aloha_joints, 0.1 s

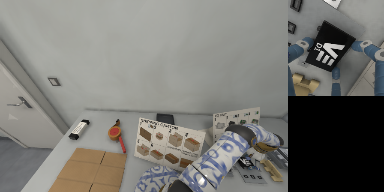R joints 60 68 -32 58 34 62 -80, 218 -591 871, 0 0 -100, 98 -18 0, 73, tips 0 -54 147, 35 20 147, -35 21 147. Torso joints 591. Base. Camera 27 140 1631, 80 -10 -60, -13 -99 0
[1.056, 1.187, -0.553, 1.016, 0.586, 1.077, -1.404, 0.52, 0.000, -0.054, 0.147, 0.035, 0.020, 0.147, -0.035, 0.021, 0.147, 0.591, 0.000, 0.000, 0.000]

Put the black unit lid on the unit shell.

[1.056, 1.187, -0.553, 1.016, 0.586, 1.077, -1.404, 0.38, 0.000, -0.051, 0.146, 0.028, 0.015, 0.146, -0.028, 0.016, 0.146, 0.591, 0.000, 0.000, 0.000]
